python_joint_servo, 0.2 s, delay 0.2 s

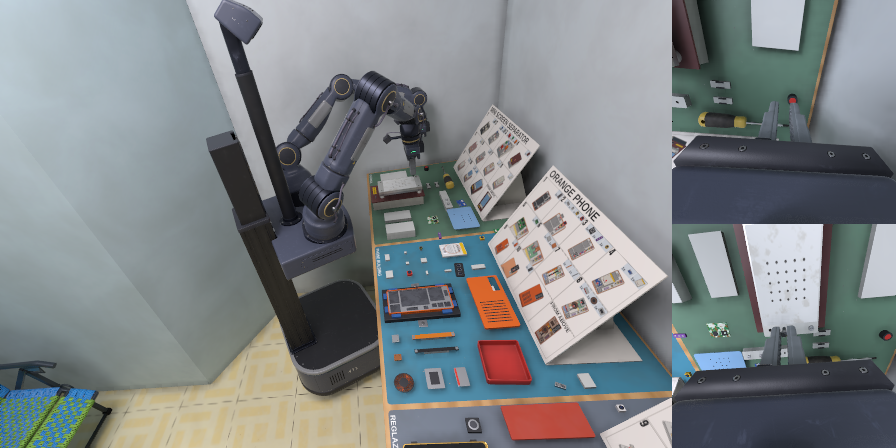R joints -15 39 10 93 -29 60 65, 476 -66 133, 0 0 -100, 42 91 0, 8. L joints -12 57 1 56 -21 72 -5, 620 104 122, 0 0 -100, 42 91 0, 14. Torso joints 498. Base. Camera -142 -1081 766, 21 79 -57, 91 -37 -19
right.servo_j([-0.256, 0.683, 0.176, 1.627, -0.512, 1.039, 1.140])
right.gripper.move(0.008)
left.servo_j([-0.215, 1.003, 0.009, 0.975, -0.364, 1.262, -0.082])
left.gripper.move(0.014)
torso.move(0.498)
base.move(0.000, 0.000, 0.000)

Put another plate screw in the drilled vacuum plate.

right.servo_j([-0.452, 0.677, 0.221, 1.789, -0.514, 0.970, 1.426])
right.gripper.move(0.000)
left.servo_j([-0.215, 1.003, 0.009, 0.974, -0.364, 1.263, -0.083])
